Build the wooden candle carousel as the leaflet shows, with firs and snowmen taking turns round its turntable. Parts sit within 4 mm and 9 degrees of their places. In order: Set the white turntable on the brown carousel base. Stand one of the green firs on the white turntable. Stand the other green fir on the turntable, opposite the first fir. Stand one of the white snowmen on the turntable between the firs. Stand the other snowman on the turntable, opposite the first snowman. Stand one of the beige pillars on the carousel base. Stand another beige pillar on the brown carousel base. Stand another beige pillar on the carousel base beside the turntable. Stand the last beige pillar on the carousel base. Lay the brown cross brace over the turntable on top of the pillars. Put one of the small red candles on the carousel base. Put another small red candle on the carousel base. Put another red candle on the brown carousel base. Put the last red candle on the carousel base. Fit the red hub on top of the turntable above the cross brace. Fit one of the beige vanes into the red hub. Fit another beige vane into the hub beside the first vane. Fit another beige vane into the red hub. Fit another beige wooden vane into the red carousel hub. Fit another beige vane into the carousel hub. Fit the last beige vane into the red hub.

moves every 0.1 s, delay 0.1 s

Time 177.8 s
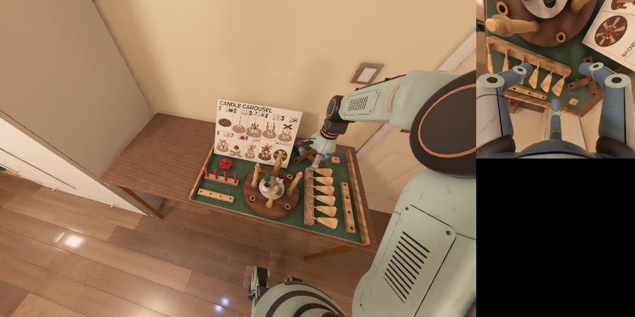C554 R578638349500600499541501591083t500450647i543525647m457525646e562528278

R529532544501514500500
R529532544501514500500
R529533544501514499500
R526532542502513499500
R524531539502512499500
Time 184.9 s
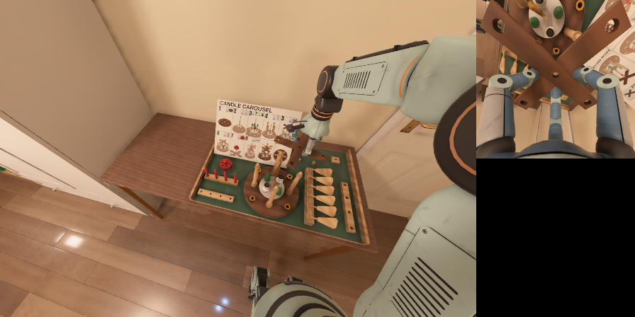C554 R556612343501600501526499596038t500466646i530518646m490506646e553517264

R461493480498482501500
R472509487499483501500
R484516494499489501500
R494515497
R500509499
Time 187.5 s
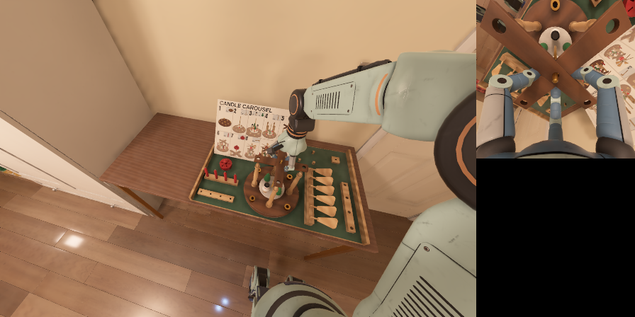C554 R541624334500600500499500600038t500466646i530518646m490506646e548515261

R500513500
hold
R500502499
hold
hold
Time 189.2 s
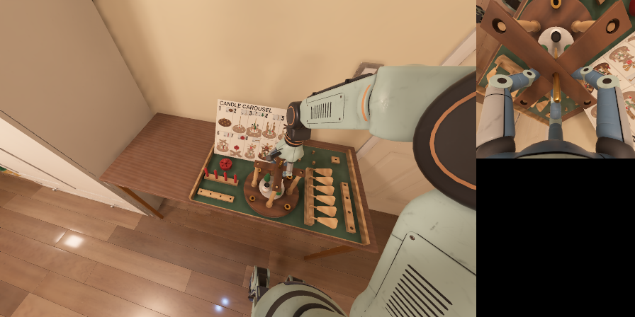C554 R541631334500600500499500600038t500466646i530518646m490506646e548517264

hold
R500502500
R500505500
R500506500
R500506500t500509498i490494497m508494495
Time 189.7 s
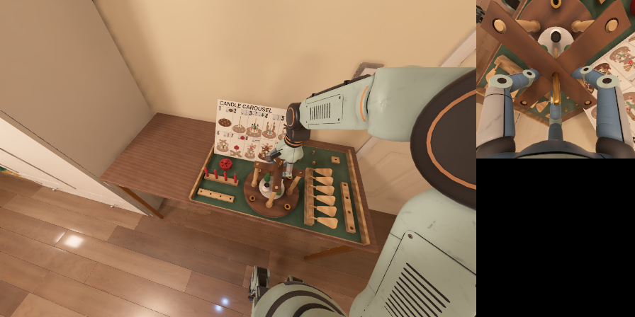C554 R541632334500600500499500600037t500466646i530517646m490505646e548517265

Rt500503499i497498499m503498498
R500501499t500499500i501500500m499500500
Rt500497500i503501500m498501500
Rt500495500i504502500m496502500
Rt500483500i515508500m474515500
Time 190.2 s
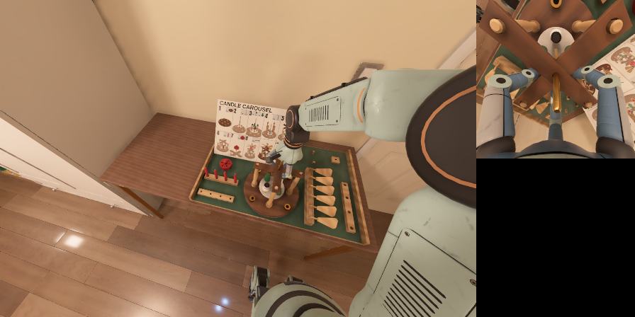C554 R541633334500600500499500600041t500464646i532518646m489507646e548517265

Rt500485500i514508500m468518499
Rt500493500i511506500m475514500
Rt500503500i501501500m489506500
Ri495498500
hold
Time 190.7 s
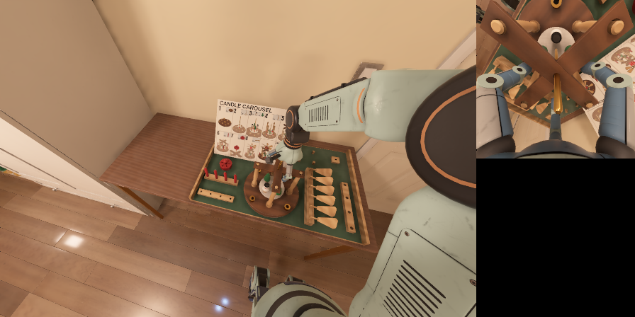C554 R541633334500600500499500600081t500452647i545526646m460523646e548517265

Ri496498500
hold
hold
R500493500
R500485500
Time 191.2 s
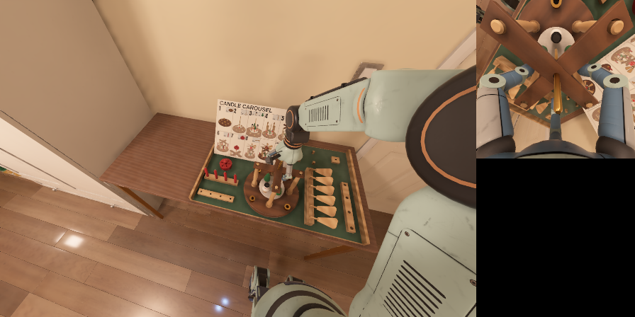C554 R541632334500600500499500600076t500454647i540523647m460523647e548517265

R500476500
R500469500
R500465500
R498466500500501500500t500506500i495497500m505497500
R487473503500508500500t500512500i490494500m511494500
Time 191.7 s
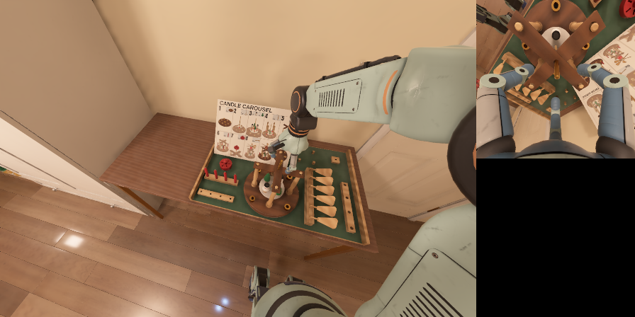C554 R541618334500600500500500600076t500454647i540523647m460523647e548514258

R473484506500515500500t500512500i490494500
R458501509500517500500t500512500i490494500m511494500
R448515510500518500500t500512500i490494500m511494500
R445525510499518501500t500511500i490494500m510494500
R446529510500518501500t500502499i497498499m503498499
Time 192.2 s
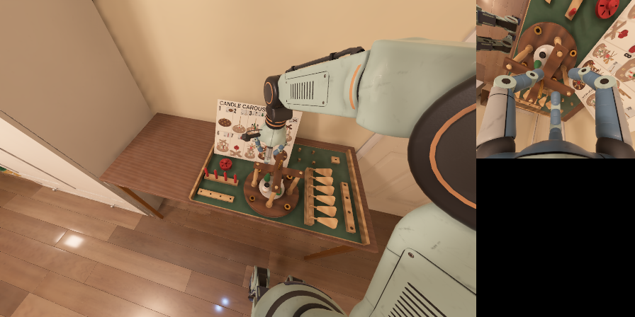C554 R518618338500600500531500595038t500474647i524514647m477513647e540517264

R449533510501518501500t500506498i492495497m508495497
R453538508501518501500t500501499i498499499m502499499
R461545506500518501500t500506499i494496498m507496498
R471550504500518501500t500508498i491495497m509495497
R482549502501515501500t500509497i489494495m511494495
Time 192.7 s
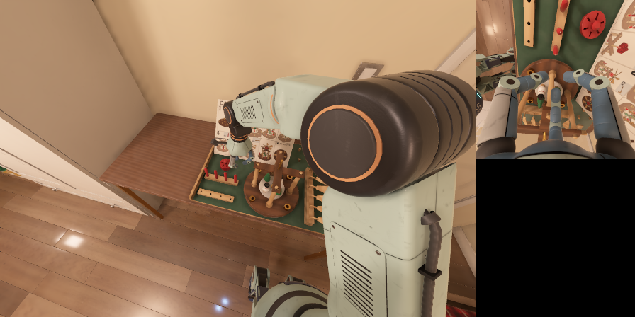C554 R496637342501600499559500581025t500479645i518511645m483510645e529526275

R492542501501511501500t500498501i502502501m498501501
R498531500501506500500t500494503i506504504m493504504
R500520500500502500500
R500510500
Ri501500501
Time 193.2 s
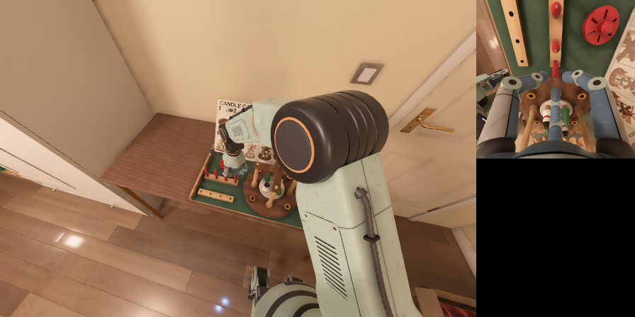C554 R493655342501600499570500572026t500478646i518511646m482510646e523536283

hold
hold
hold
R500505500
R500511499501500500500
R500520499
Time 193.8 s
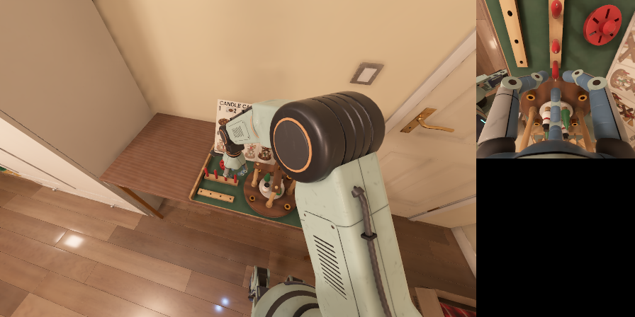C554 R493656342500600500569500572027t500478647i519511647m482511647e523537284

R500525499
R501522500
R500515500t500505500i495497500m504497500
R500508500
R500503500t500505500i495497500m505497500
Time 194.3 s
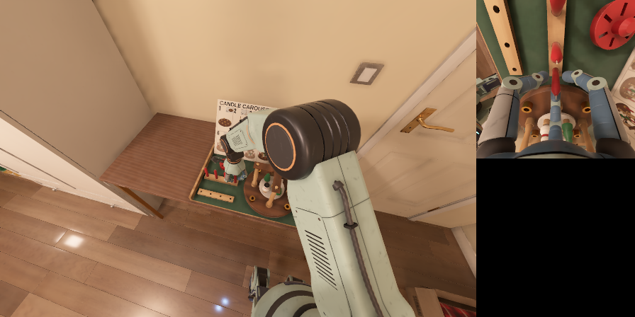C554 R493667342500600500570500572023t500480647i517510647m483510647e522542288

R500501500t500505500i495497500m505497500
Rt500505500i495497500m505498500
Rt500505500i495497500m505497500
Rt500501499i498499499m502499499
Rt500504498i494497497m506497497
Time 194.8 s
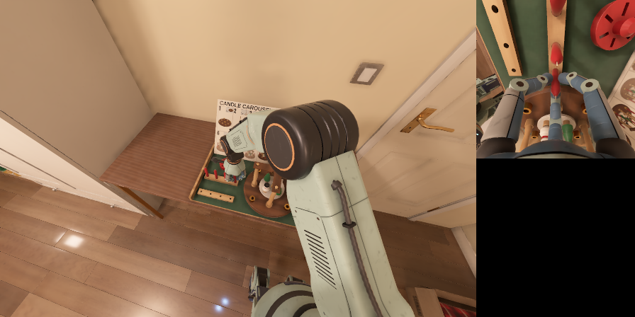C554 R493667342500600500570499572011t500486647i512507648m488507648e521542288

Rt500507496i490494494m510495494
Rt500509496i488493493m512493493
hold
R500499500
R500493500t500508496m511494494
R501487501
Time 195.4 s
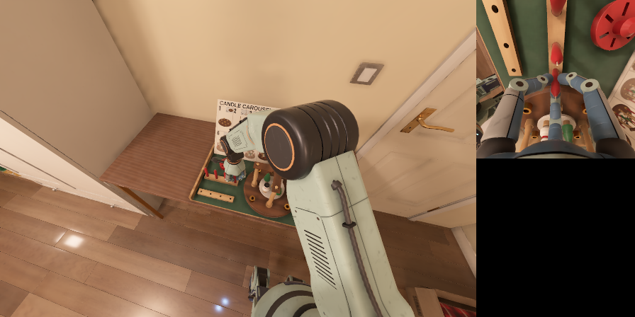C554 R493667342500600500569499572009t500487646i511506647m489506647e522542287

R504483503500501500500
R509481508500502500500
R520481519500504500500
R531481529500506500500
R540482535499507500500
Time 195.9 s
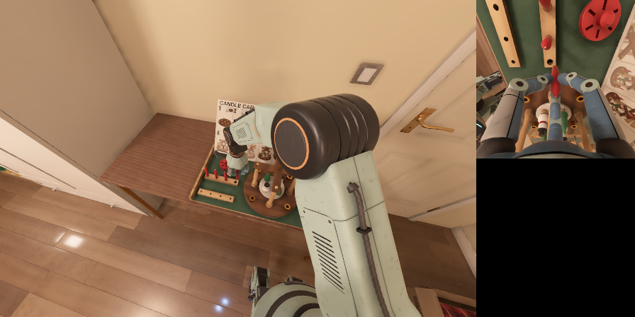C554 R497658346500600501572499570009t500487646i511506647m489506647e525539286

R545484537499508500500
R549488536500509500500
R552491531501510499500
R555494522501512499500
R558496513500514499500
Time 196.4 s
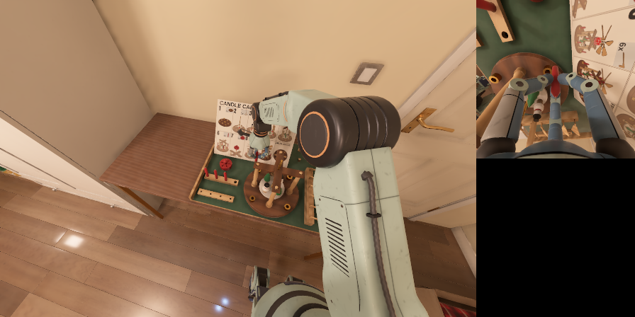C554 R522650365500600500582500557009t500487646i511506647m489506647e537543292

R559496504500516499500
R560495496500517499500
R557495487501517499500
R550497477500517500500
R532500464500515500500
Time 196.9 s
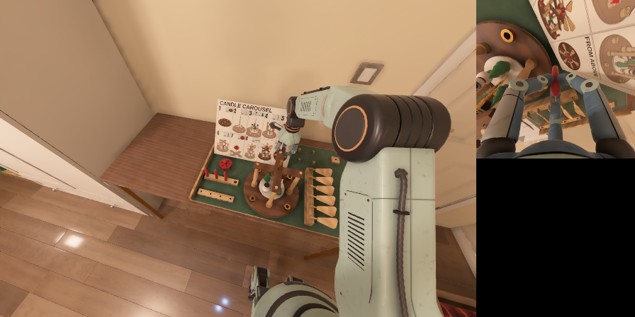C554 R554648365501600500595499530009t500487646i510506647m489506647e552540291

R512504456500512499500
R499508462500508499500
R493512473499504499500
R495515487
R498514497500500500500
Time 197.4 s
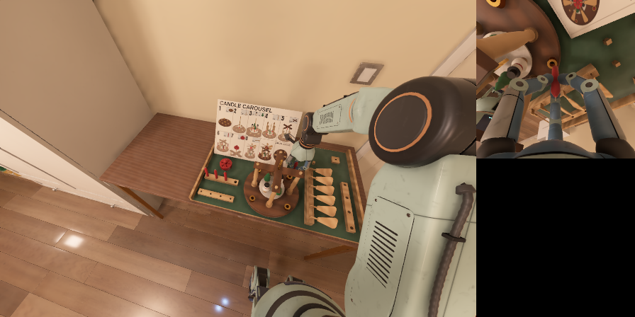C554 R561652346501600500599499511009t500487646i510506647m489506647e555531282

R500509500
R500503500
hold
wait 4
R500501501
R499503503
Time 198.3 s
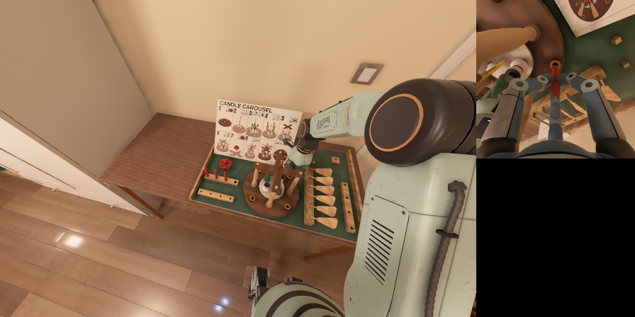C554 R561655345501600500599499511009t500487646i510506647m489506647e555532283

R499504502
R500504501
R500504500i490492493
R500504500
R500504499
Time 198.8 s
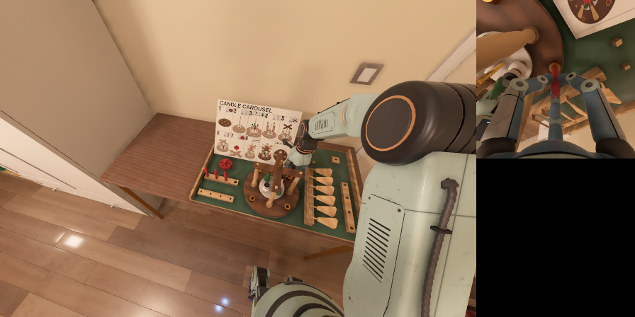C554 R561657346501600500599499511009t500487646i510506646m489506647e556533284

R500504499
R500504500i491493495
hold
hold
R500501500
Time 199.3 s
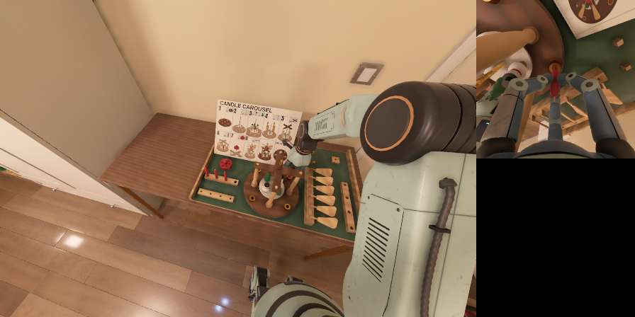C554 R561657346501600500599499511009t500487646i510506646m489505646e556533285

R500498500
R500495500
R500493500
R500495500
hold
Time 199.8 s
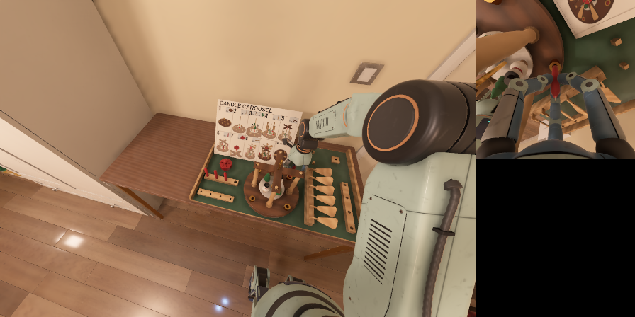C554 R561655346501600500599499511009t500487646i511506646m489505646e555532284

hold
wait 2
R500501500
R500503500
R500504500
R500504500
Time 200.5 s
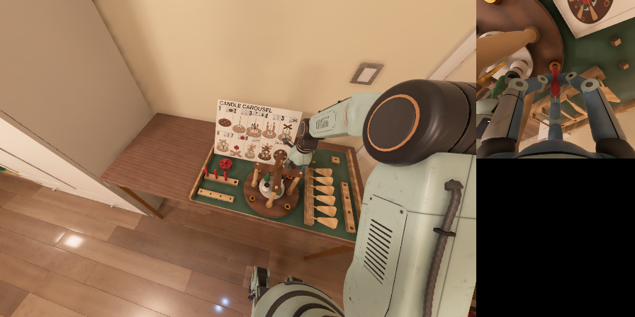C554 R561656346501600500599499511009t500487646i511506646m489505646e555533284

R500504500
R500504500
R500504500
R500504500
hold
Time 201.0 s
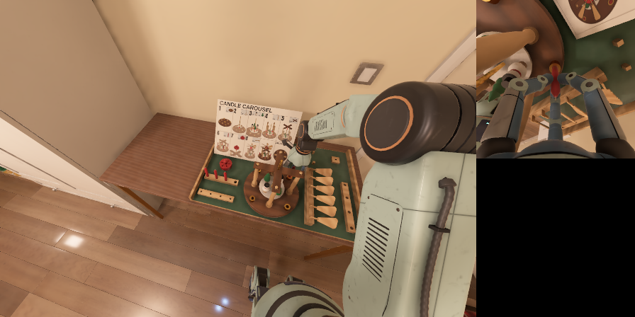C554 R561658346501600500599499511009t500487646i511506646m489506646e556534285

hold
R500500500
hold
R500501500
R500503500
R500506500
R500507500
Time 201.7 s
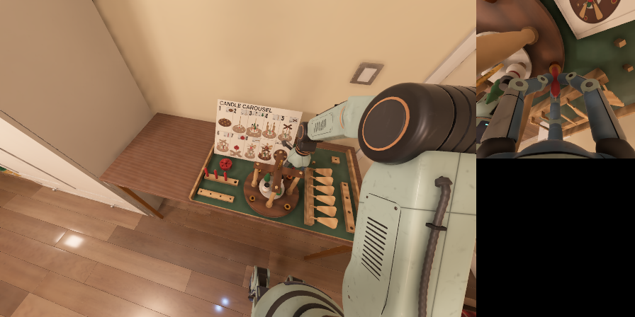C554 R561659346501600500599499511009t500487646i511506646m489506646e556534285

R500507500501500501500t500506497i492495496m508496496
Rt500502499i497498499m503499499
R501501500500500500500t500499500i501500500m499501500
Rt500497500i503501500m497502500
R500501500t500495500i504502500m496502500
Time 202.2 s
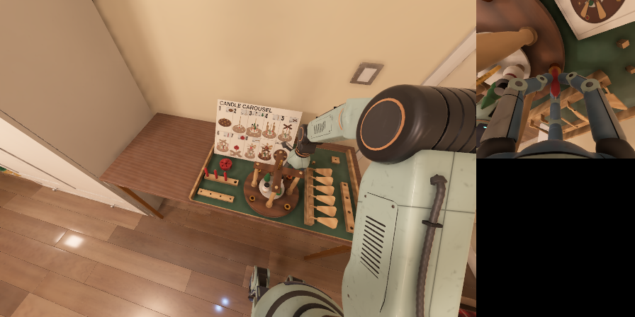C554 R561661346501600501599499511011t500486646i512506647m488506647e556535286

Rt500492500i507504500m493504500
Rt500495500i505504500m495503500
hold
Ri501501500m499501500
hold
hold
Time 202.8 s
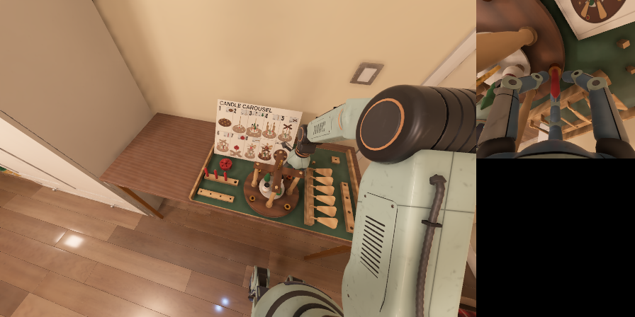C554 R561662346501600501599499511026t500479646i518510647m482510647e556536286

R500493500
R500485500
R500476499
R501468499500498500500t500499500i501501500m499501500
R502459498500491500500
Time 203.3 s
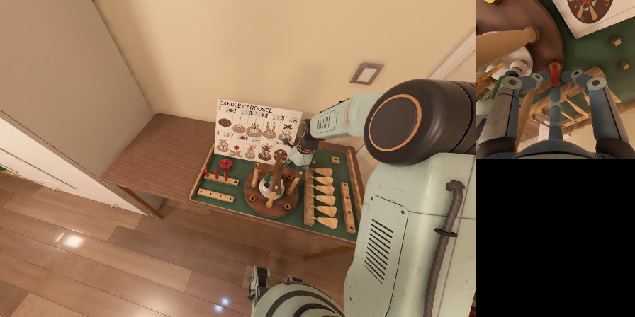C554 R561652346501600501599499512026t500479646i518510647m482510647e556530281

R501453497499484500500
R489452498499482500500
R473453502499481500500
R459462505499482500500
R451474507499483500500
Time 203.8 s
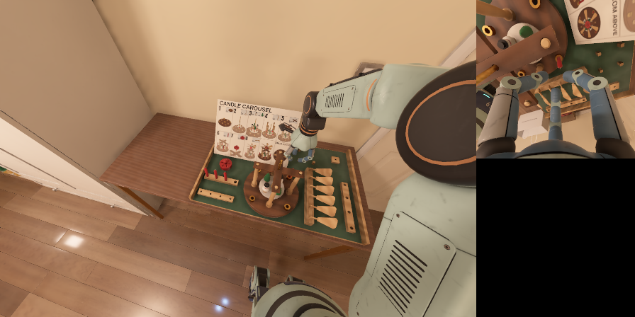C554 R551627346501600501590499543028t500478646i519511647m481511647e551521271

R446488507500483500500
R442500508500483500500
R441509508499483501500
R442515507499483501500
R444520503500484501500
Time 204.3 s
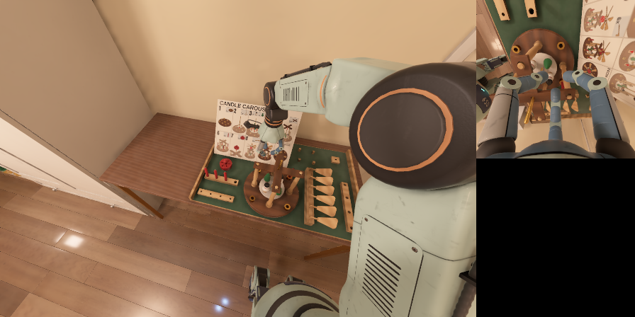C554 R523626350501600500574500568028t500478646i519511647m481511647e541523274

R446525499500485501500
R448528495500485501500
R449530492500486501500
R451530491501487501500
R455530491501488501500
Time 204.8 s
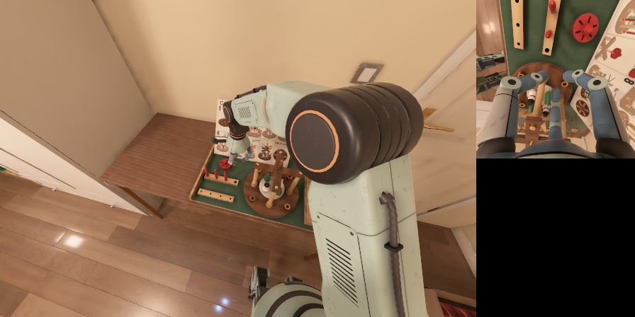C554 R494641348501600500552500586028t500478646i519511647m481511647e527532281

R466527493500491501500
R478523496500494501500
R490518498
R498514499
R500509500500500500500
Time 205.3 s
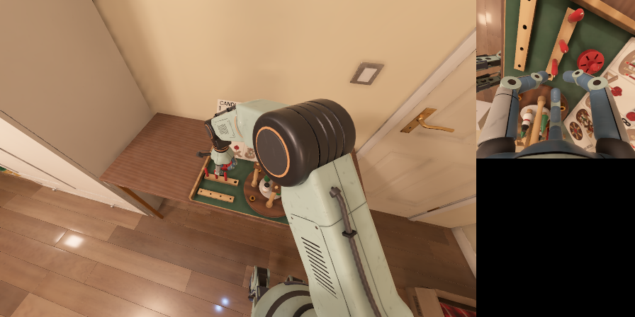C554 R481654345500600500541500591028t500478646i519511647m481511647e517541285

hold
hold
hold
hold
R501505499
R501511498
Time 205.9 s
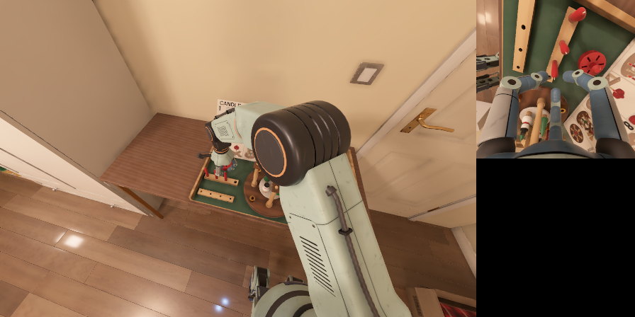C554 R481655346500600500541500591028t500478646i519511647m481511647e517541285

R501520499
R500526500
R500522500
R500514500t500504500i496497500m504498500
R500507500
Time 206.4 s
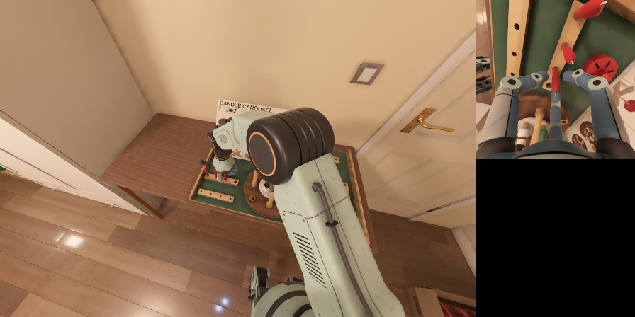C554 R481666345500600500541500591028t500478646i519511647m481511647e516546288

R500504500t500504500i495497500m504498500
Rt500504500i495497500m504497500
Rt500504500i495497500m504497500
Rt500504500i495497500m504497500
Rt500504500i495497500m505497500
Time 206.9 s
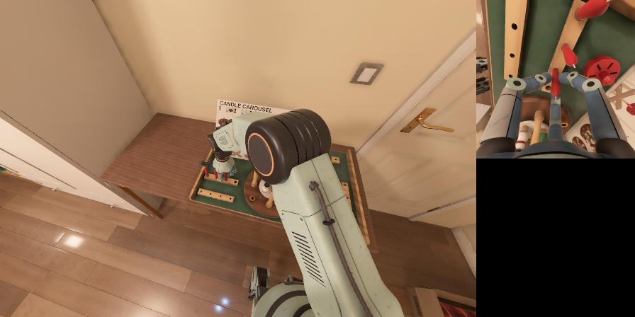C554 R481667345500600500541500591013t500485646i512507647m487507647e515547289

Rt500505500m505497499
Rt500502499i496498498m504498498
Rt500505497i491495494m508496495
Rt500508495i487493491m512493492
R500499500i488494492m511494493
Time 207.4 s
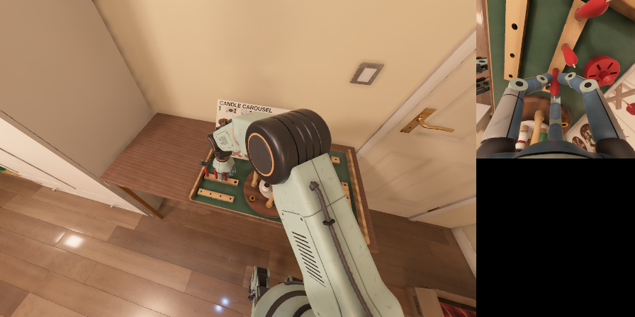C554 R481667345500600500541500591009t500486646i510505647m489506647e515547289

R500493500i489494493
R500487499i489494494
R503483497
R506481492
R515480481500499500500
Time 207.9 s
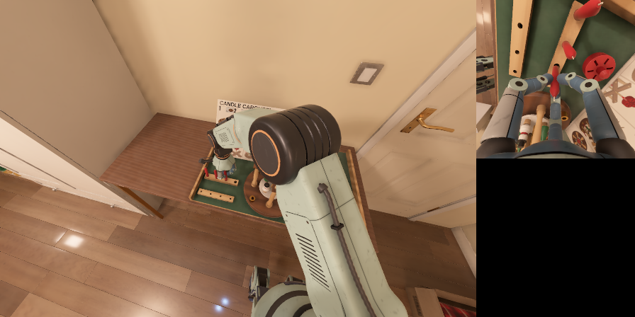C554 R482660343500600500541500591009t500487646i510505646m489506646e517542286

R523478471500498500500
R529476463499498500500
R532475459499498500500
R533475456
R534475456499499499500
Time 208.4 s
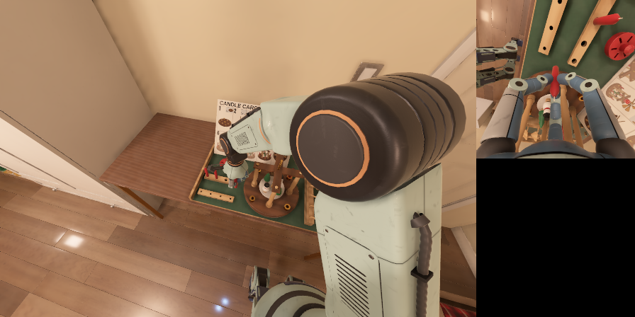C554 R496649326499600500538500593009t500487646i510505646m489506646e526527274

R534476457499499499500
R534478458499499499500
R537480461499496499500
R542482465499492499500
R550486472499491499500
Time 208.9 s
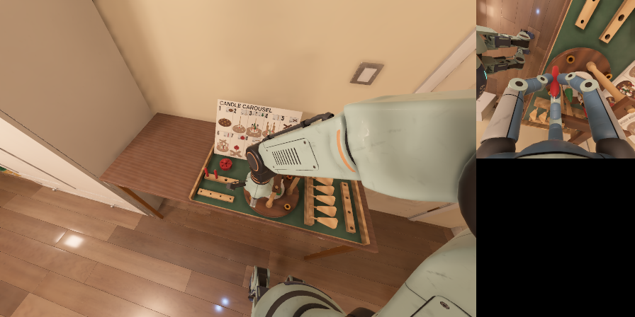C554 R518636301500600501531499595009t500487646i510505646m489506646e543509247

R556493482499492499500
R559502494498492499500
R556511505499492499500m509494495
R545523517499491499500
R532533526499491499500
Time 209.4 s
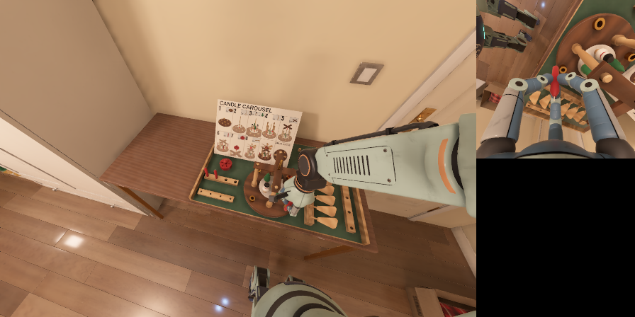C554 R546639300499600499516501599009t500487646i510505646m489506646e550508246

R517536526500492498500
R505533520501494498500
R500526511
R500518504500499500500
R500508501
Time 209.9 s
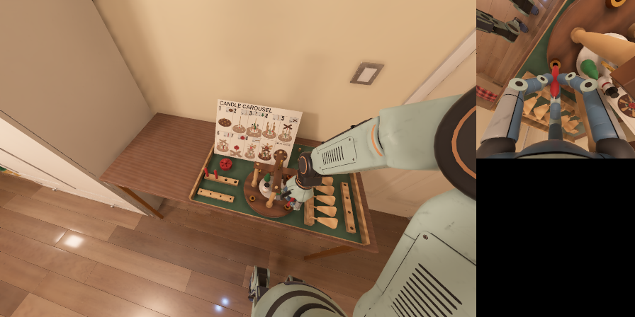C554 R551654308500600499507501600009t500487646i510505646m489506646e551517264

R500503500
hold
hold
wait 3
R501502500
R501503499
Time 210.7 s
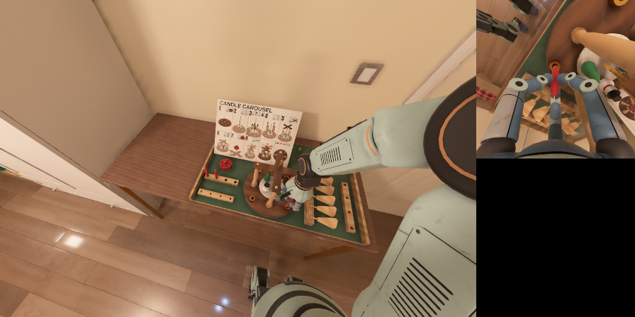C554 R551655308500600499507501600009t500487646i510505646m489506646e551517265

R500503499
R500503500
R500504500
R500504500
R500504500
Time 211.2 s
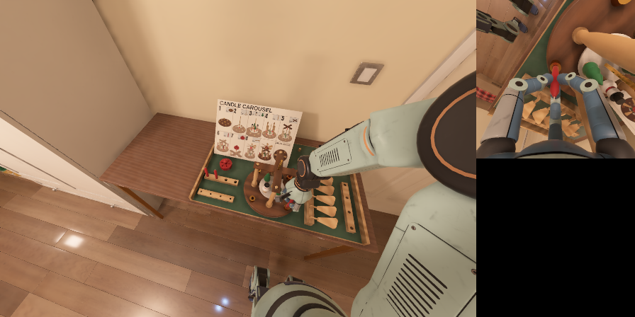C554 R551657308500600499507501600009t500487646i510505646m489506646e551518266

R500503500
R500502500
hold
hold
hold
R500503500
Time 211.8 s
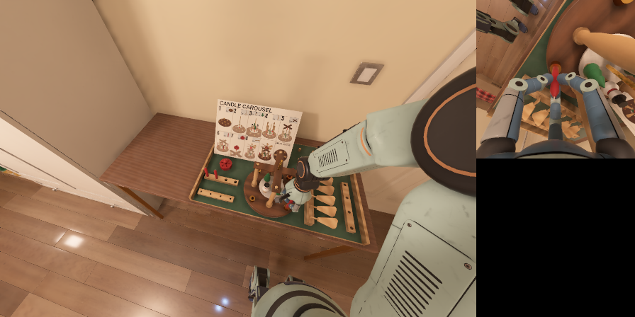C554 R551658308500600499507501600009t500487646i510505646m489506646e551519267

R500506500
R501507501500500501500
R501507500t500506497i492496496m507495496
R500504500t500502499i497499499m502498499
Rt500499500i501501500m499501500
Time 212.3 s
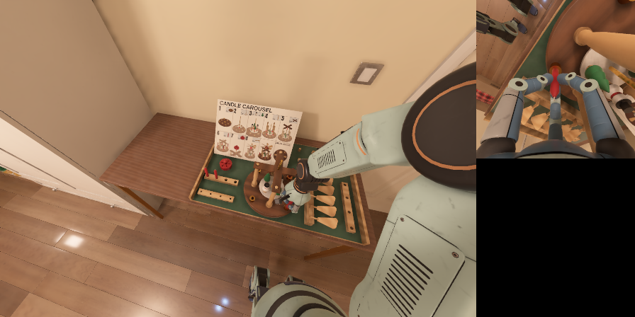C554 R551661308499600499507501600009t500487646i510505647m489506646e552520270

Rt500497500i503502500m497502500
Rt500495500i504502500m496502500
Rt500492500i508505500m494504500
Rt500495500i506504500m495503500
Rm497502500
